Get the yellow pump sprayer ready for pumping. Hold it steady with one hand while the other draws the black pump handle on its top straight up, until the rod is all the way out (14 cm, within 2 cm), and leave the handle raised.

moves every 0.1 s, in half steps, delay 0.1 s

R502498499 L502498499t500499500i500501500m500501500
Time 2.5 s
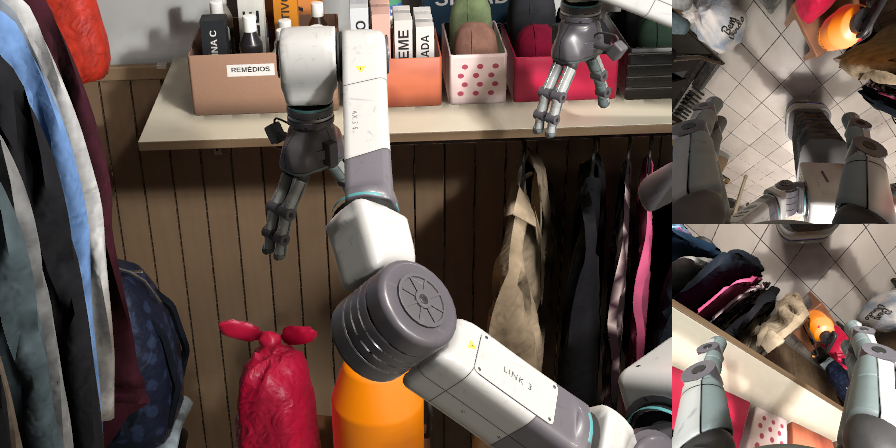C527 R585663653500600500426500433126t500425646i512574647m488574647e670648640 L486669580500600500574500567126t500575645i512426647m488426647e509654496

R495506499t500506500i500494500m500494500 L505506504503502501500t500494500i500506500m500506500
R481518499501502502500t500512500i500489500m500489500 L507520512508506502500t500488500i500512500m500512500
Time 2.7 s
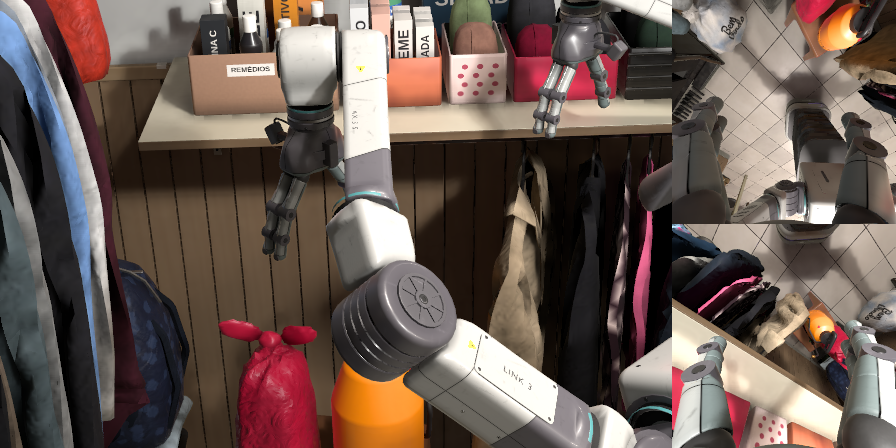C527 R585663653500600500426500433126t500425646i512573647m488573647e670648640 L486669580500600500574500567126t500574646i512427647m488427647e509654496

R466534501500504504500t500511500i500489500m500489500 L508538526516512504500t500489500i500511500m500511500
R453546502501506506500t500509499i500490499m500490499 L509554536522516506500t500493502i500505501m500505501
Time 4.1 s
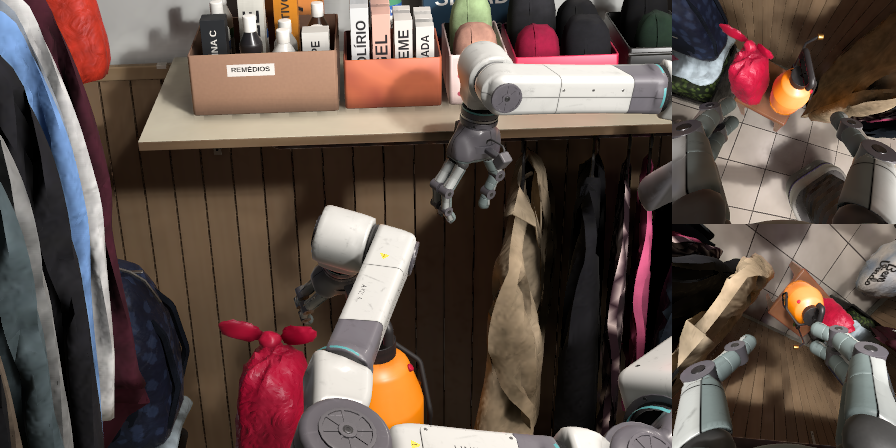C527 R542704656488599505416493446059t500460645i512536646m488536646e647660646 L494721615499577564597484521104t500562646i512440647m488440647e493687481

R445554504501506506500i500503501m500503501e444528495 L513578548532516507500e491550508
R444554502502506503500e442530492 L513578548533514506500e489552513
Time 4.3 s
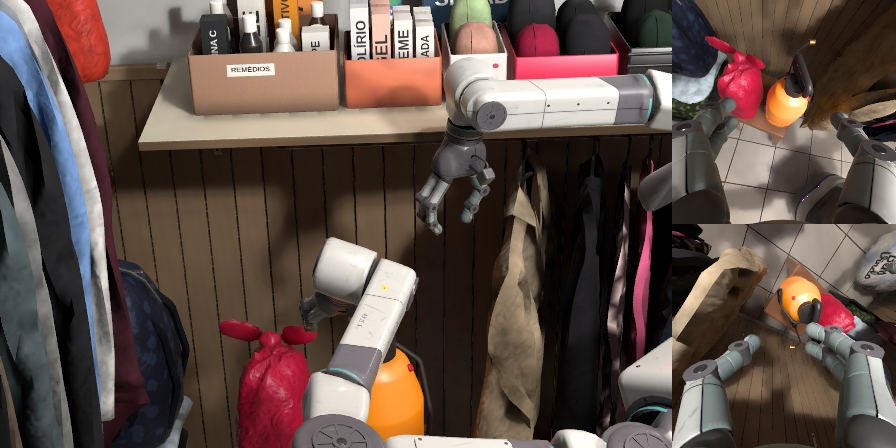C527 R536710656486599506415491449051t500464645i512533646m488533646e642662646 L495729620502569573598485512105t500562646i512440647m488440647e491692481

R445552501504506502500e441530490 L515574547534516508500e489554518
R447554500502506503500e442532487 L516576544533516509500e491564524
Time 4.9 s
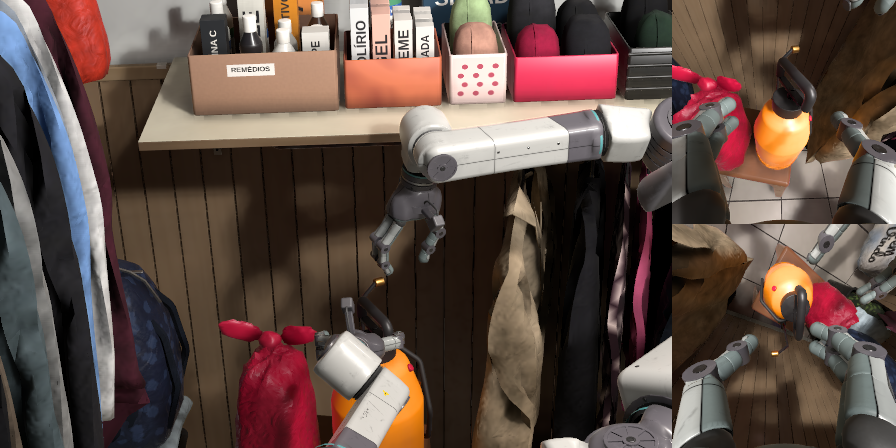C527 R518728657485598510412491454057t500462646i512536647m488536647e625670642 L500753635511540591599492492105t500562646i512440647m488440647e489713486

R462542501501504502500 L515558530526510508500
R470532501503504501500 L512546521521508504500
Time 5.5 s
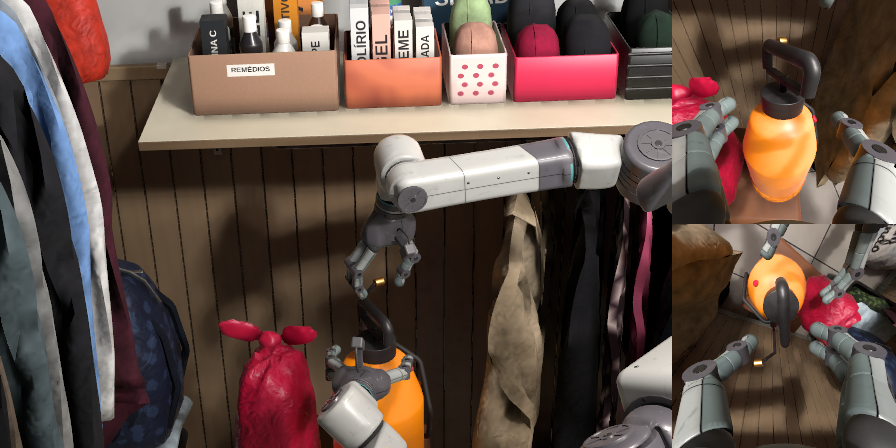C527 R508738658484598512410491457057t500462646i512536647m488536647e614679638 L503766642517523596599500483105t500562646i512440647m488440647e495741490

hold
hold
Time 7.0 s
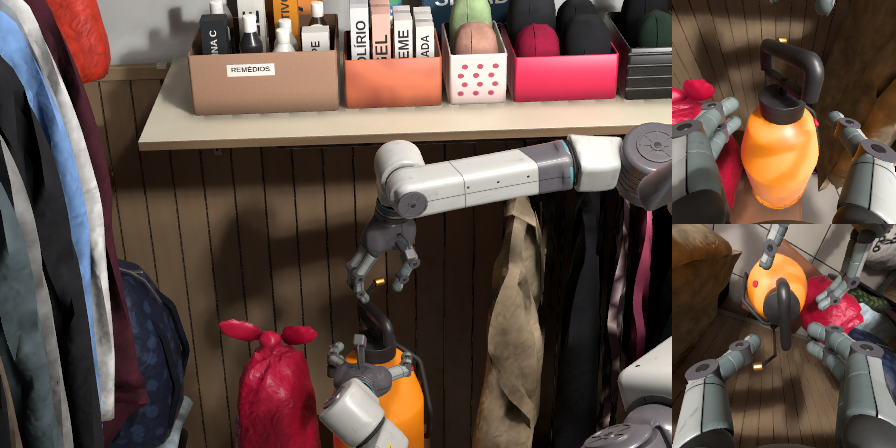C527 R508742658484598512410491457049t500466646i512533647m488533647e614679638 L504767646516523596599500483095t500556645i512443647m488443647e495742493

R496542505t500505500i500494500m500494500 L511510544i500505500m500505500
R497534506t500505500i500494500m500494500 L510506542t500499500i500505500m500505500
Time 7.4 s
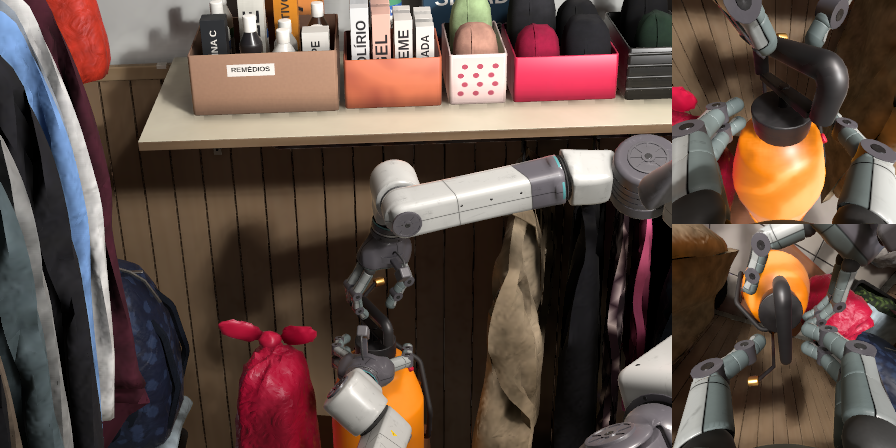C527 R506750659485598512410491457037t500472646i512526647m488526647e612684638 L506769656517523596599500483088t500555646i512449647m488449647e497744503

R502512499t500506500i500494500m500494500 L506500515t500496500i500505500m500505500
R502508499t500506500i500494500m500494500 L503500510t500496500i500505500m500505500
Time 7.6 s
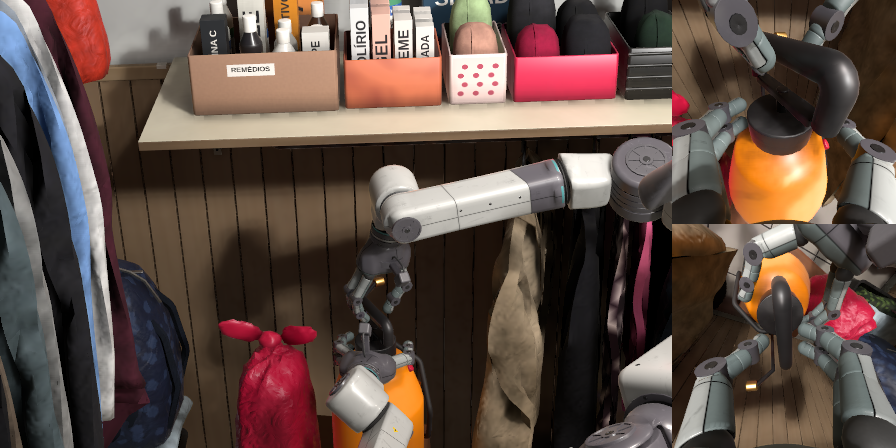C527 R506752659484598512410491457030t500476646i512522647m488522647e612685638 L506770658516523596599500483084t500553646i512452647m488452647e498745506

Rt500506500i500494500m500494500 Lt500496500i500505500m500505500
Rt500506500i500494500m500494500 Lt500496500i500505500m500505500
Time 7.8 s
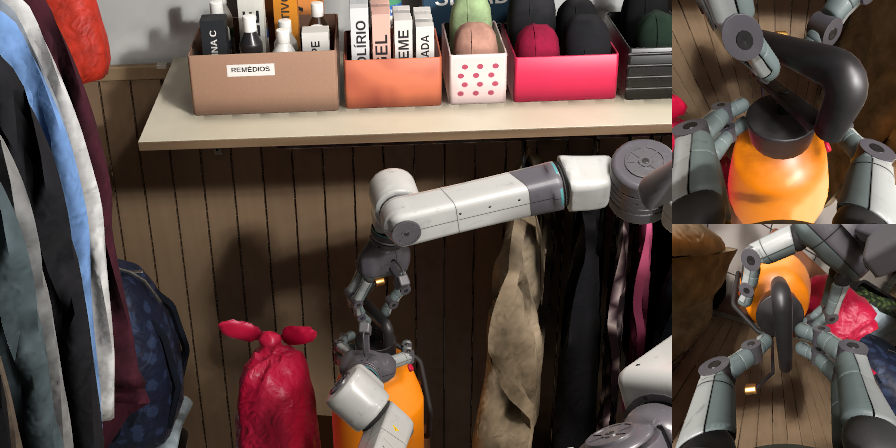C527 R506754659484598512410491457021t500480646i512518647m488518647e611686638 L506770659516523596599500483077t500550646i512456647m488455647e498745507

Rt500506500i500494500m500494500 Lt500496500i500505500m500501500
Rt500506500i500494500m500494500 Lt500496500i500501500
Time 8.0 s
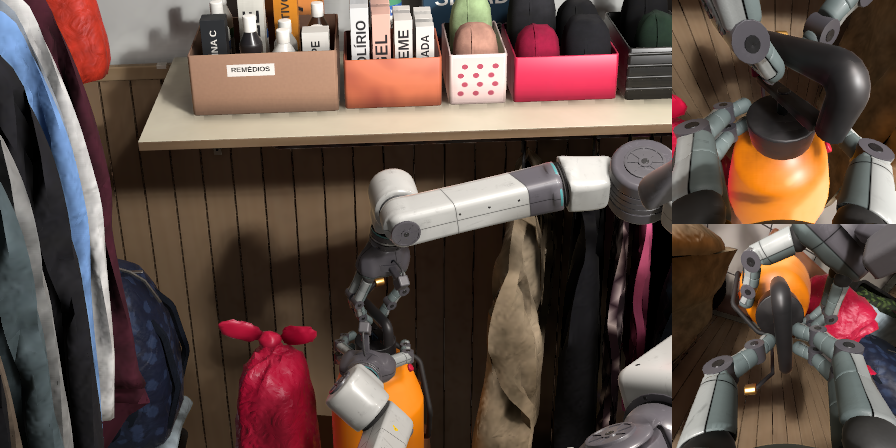C527 R506754659484598512410491457015t500483646i512515647m488516647e611686638 L506770659516523596599500483074t500548645i512457647m488456647e498745507

Rt500501499i500497499m500499499 Lt500496500i500499500
Rt500506497i500495497m500494497 Lt500496500
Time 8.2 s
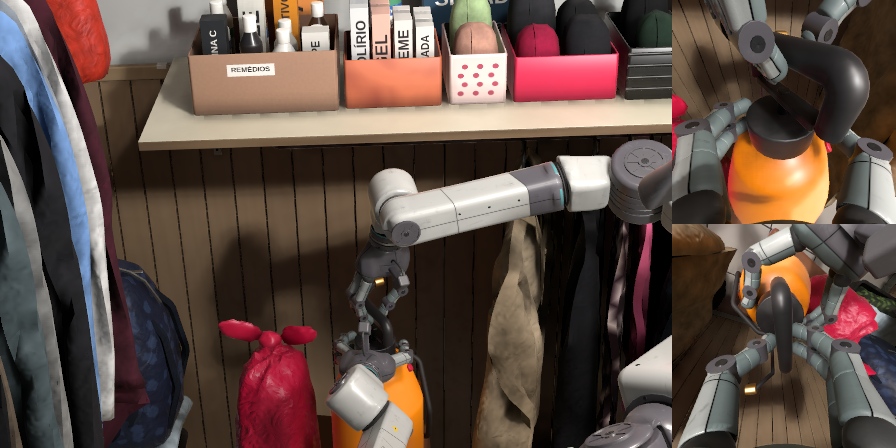C527 R506753659484598512410491457013t500484646i512514648m488515648e611686638 L506770659516523596599500483073t500546645i512456647m488455647e498745507

Rt500511495i500491496m500489496 Lt500495500m500501500
Rt500515493i500487494m500486494 Lt500495500m500501500
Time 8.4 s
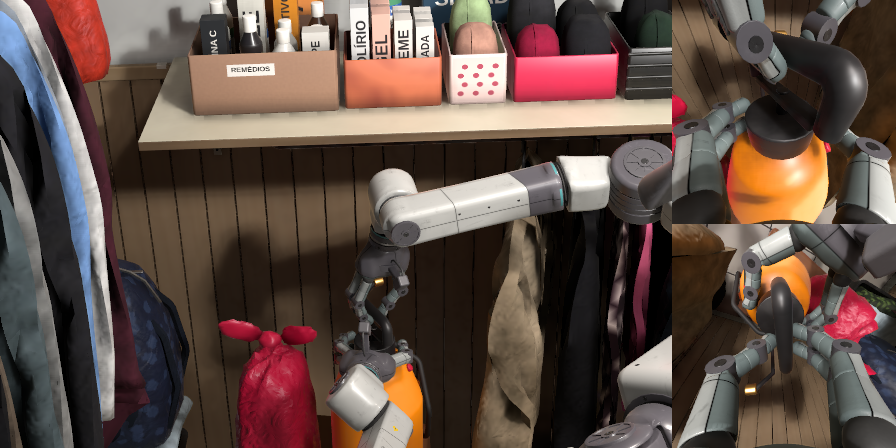C527 R505754659484598512410491457012t500485645i512514647m488515647e611686638 L506770659516523596599500483070t500543645i512455647m488455647e498745507

Lt500495500m500501500
Rt500514494i500488496 Lt500495500m500501500
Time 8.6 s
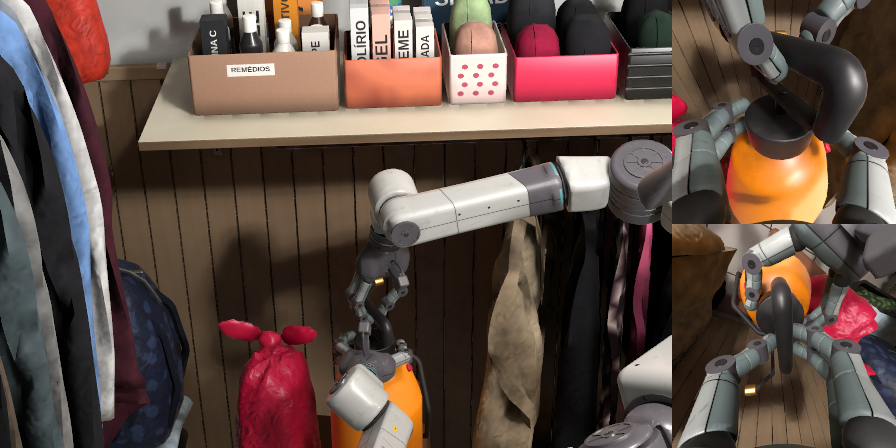C527 R505754659484598512410491457011t500486645i512513646m488515647e611686638 L506770659516523596599500483068t500540646i512455647m488454647e498745507

R506492499m500487495 Lt500499500
R506480499 Lt500494499i500506500m500506500
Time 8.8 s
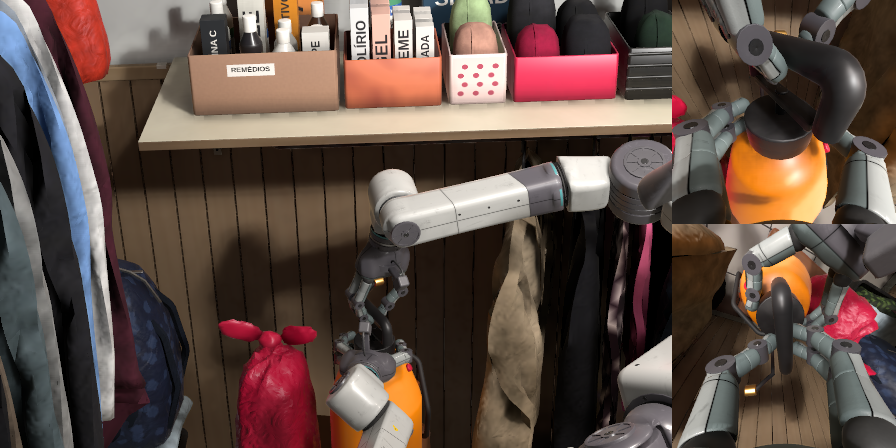C527 R505754659484598512410491457011t500486645i512513646m488515647e611686638 L506770659516523596599500483068t500539646i512455647m488454647e498745507

R506466499e489492488 Lt500488498i500511499m500512499
R504446500 Lt500485497i500514499m500515499
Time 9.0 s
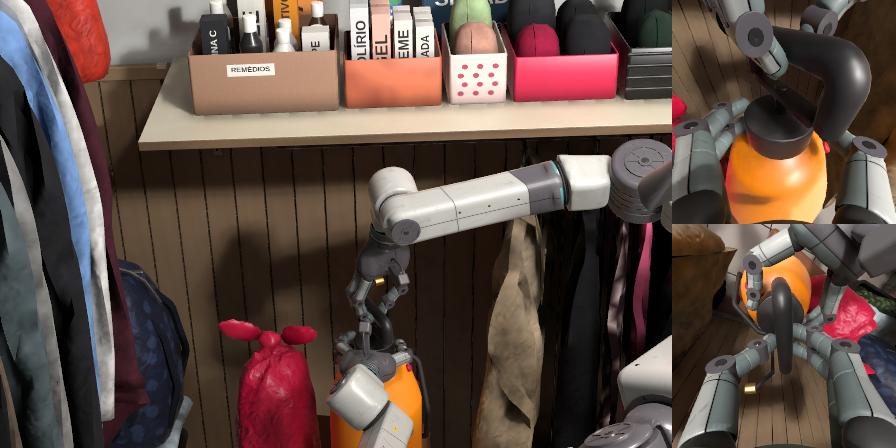C527 R506751659484598512410491457011t500486645i512513647m488514647e611684638 L506770659516523596599500483066t500538645i512456647m488455646e498745507

R504430500 Lm500514499
R505416501 L504498500t500484497i500514499m500515499
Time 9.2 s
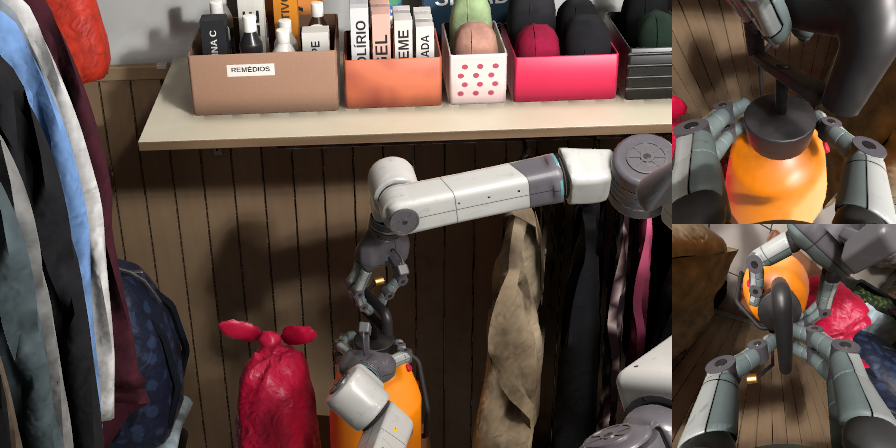C527 R505744659484598512410491457011t500486645i512513647m488514647e611682637 L506770659516523596599500483065t500538645i512456646m488455646e498746507

R507414500
R506414499e483480471
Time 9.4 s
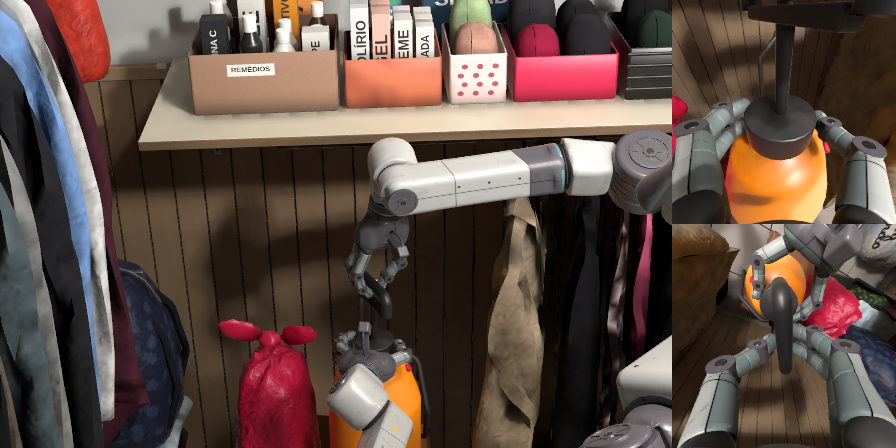C527 R506738659484598512410491457011t500486645i512513647m488514647e611681636 L506770659516523596599500483065t500537645i512456646m488455646e498746507

R506416499
R505428497
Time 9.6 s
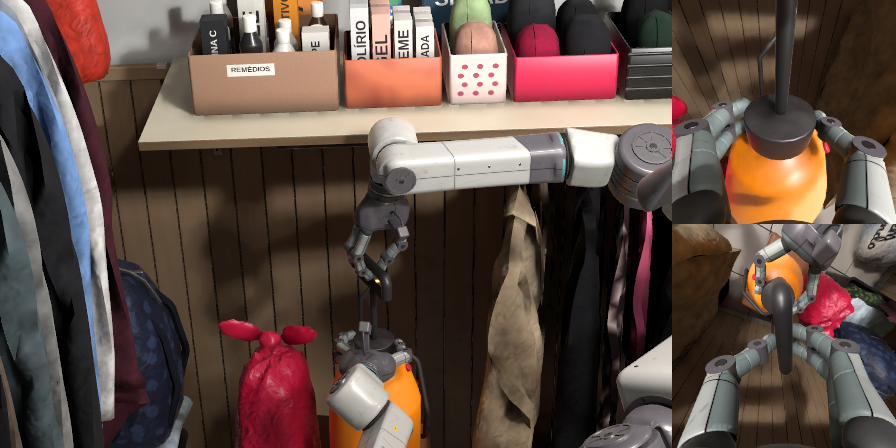C527 R506727659484598512410491457011t500486645i512513647m488514647e611676633 L506770659516523596599501483064t500537645i512456646m488455646e498746507

R506444499
R504460500
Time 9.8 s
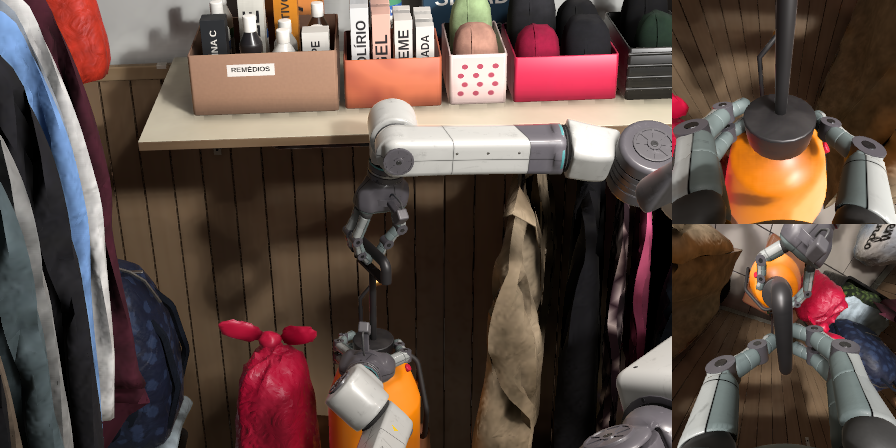C527 R506722659484598512410491457011t500486645i512513647m488514647e610675632 L506770659516523596599501483064t500537645i512456646m488455646e498746507

R504472500
R506484499 L506498499500500500500
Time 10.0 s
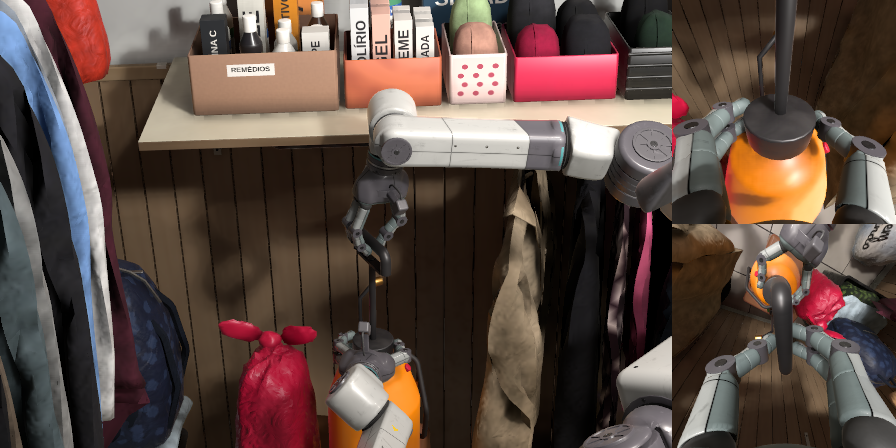C527 R505719659484598512410491457011t500486645i512513647m488514647e609675630 L506770659516523596599501484064t500537645i512456646m488455646e498746507

hold
hold
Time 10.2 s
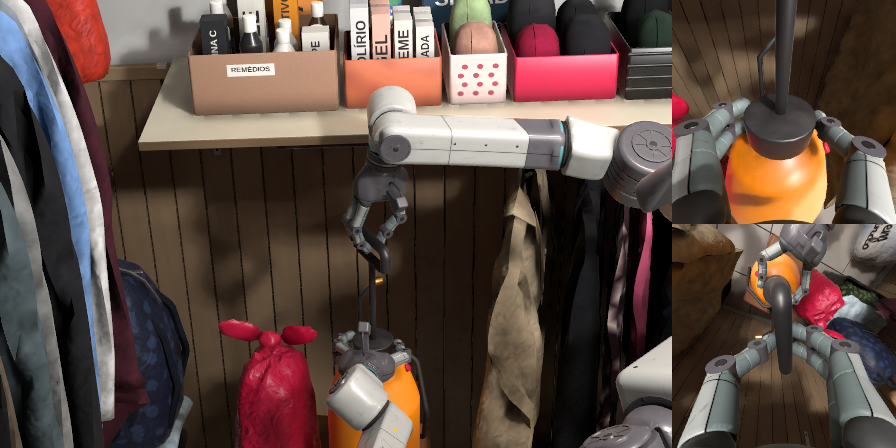C527 R505718659485598512410491457011t500485645i512513647m488514647e609675630 L505770659516523596599501484064t500537645i512456646m488455646e498746507

hold
hold
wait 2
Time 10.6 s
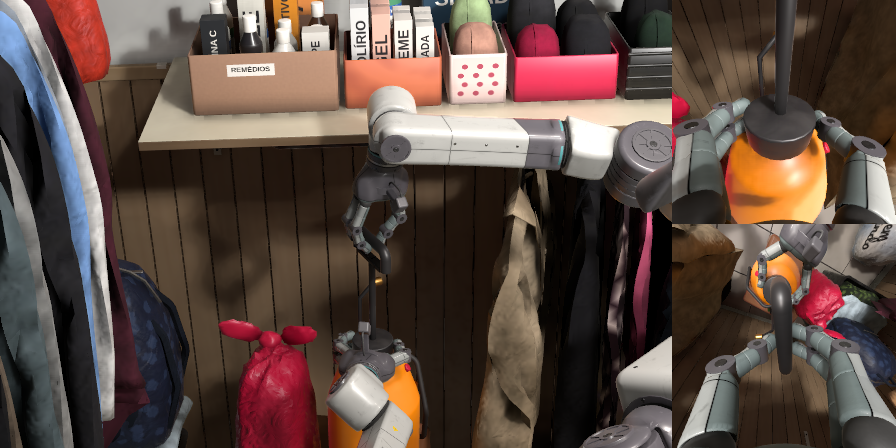C527 R505718659484598512410491457011t500485645i512513647m488514647e609675630 L505770659516523596599501484064t500537645i512456646m488455646e498746507

R508498498t500507497i500494498m500494498 Lt500492499i500507500m500508500
R508500498t500501500i500499500m500499500 Lt500501500i500501500m500500501
Rt500499500i500501500m500501500 Li500499500m500499500
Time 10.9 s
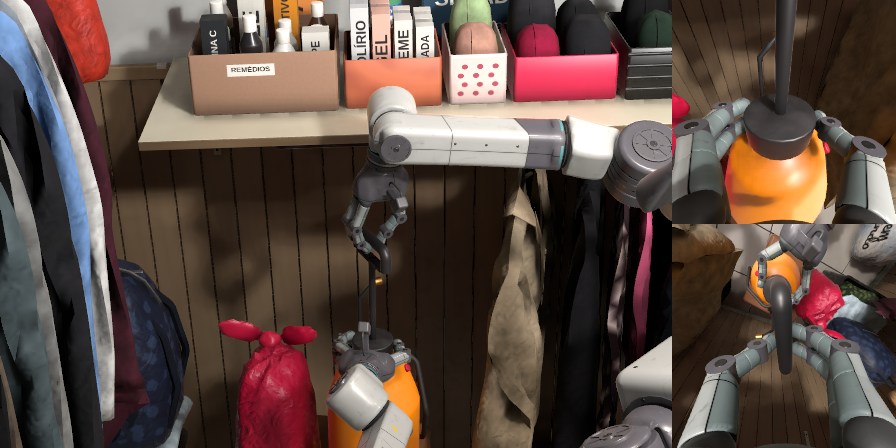C527 R506718659484598512410491457012t500485645i512513647m488515647e609674630 L506770659516523596599501484065t500537645i512455647m488454646e498746507

Rt500498500i500502500m500502500 L507498500t500502500i500499500m500499500
Rt500498500i500502500m500502500 Lt500502500i500499500m500499500
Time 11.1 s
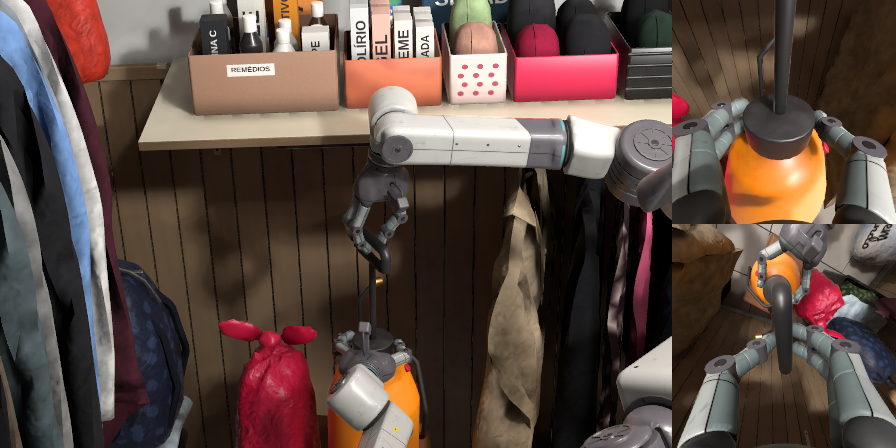C527 R506718659484598512410491457014t500484646i512515647m488516647e609675630 L506770659516523596599501484068t500538645i512453646m488452647e498746507

Rt500497500i500502500m500502500 Lt500503500i500499500m500499500
Rt500492500i500509499m500508499 Lt500512500i500493500m500494500
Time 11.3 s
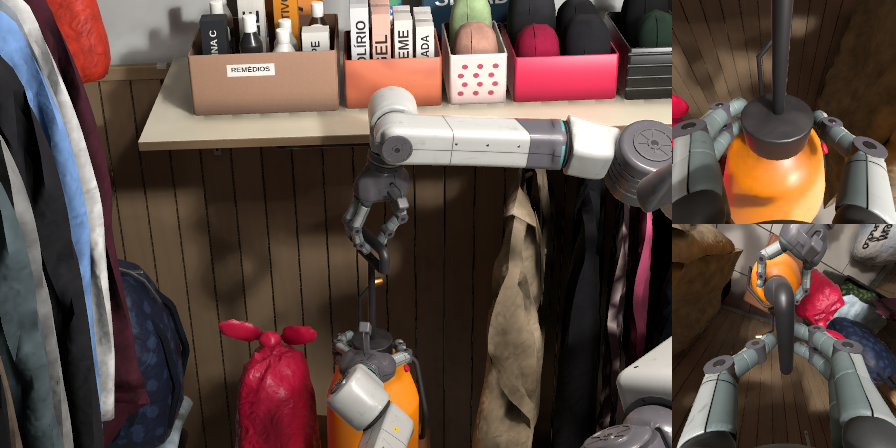C527 R506719659484598512410491457017t500483645i512516647m488518647e609675630 L506770659516523596599501484071t500539645i512452646m488451647e498746507

R506496499t500487500i500516499m500514499 L505496497t500517500i500487500m500487500
R508484498t500483500i500522498m500520498 L503494485t500519500i500481499m500482499
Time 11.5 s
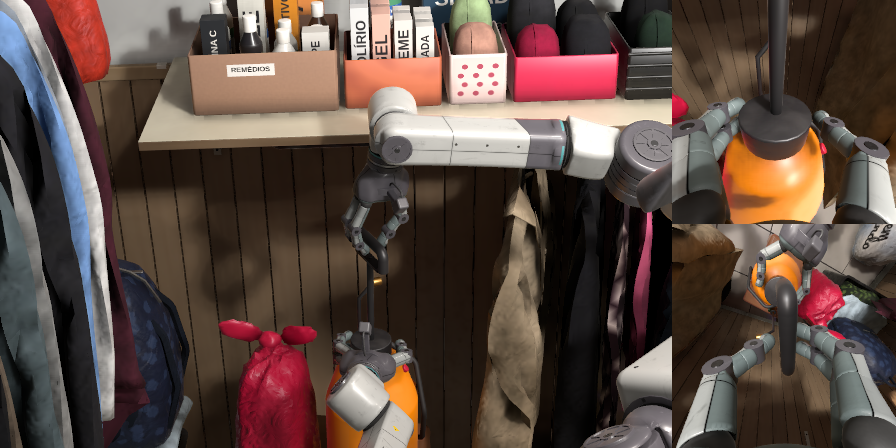C527 R506719659484598512410491457023t500480646i512519647m488521647e609675630 L506770659516523596599501484077t500543645i512449646m488448646e498746507

R510468494t500482500i500525497m500524498 L498488469t500517500i500479498m500478498
R513448490t500482500i500520498m500520499 L493480444t500519500i500485499m500485499
